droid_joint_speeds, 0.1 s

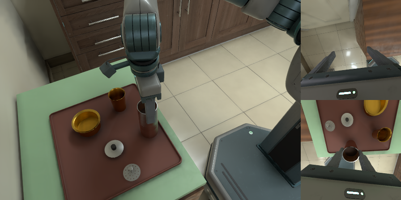R joints 112 43 -109 115 -77 81 -103, 544 -214 844, 0 0 -100, -17 -98 0, 59. L joints 100 50 -93 57 93 -98 6, 702 545 871, 0 0 -100, 0 -100 0, 128. Torso joints 517. Base. Camera 664 122 1326, -23 -59 -77, -91 41 -4

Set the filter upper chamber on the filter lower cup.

[0.00, -0.02, -0.01, -0.02, 0.01, 0.02, 0.00, 0.62, 0.00, 0.00, 0.00, -0.01, 0.00, 0.00, 0.00, 0.00, -0.001, 0.000, 0.000, 0.00]
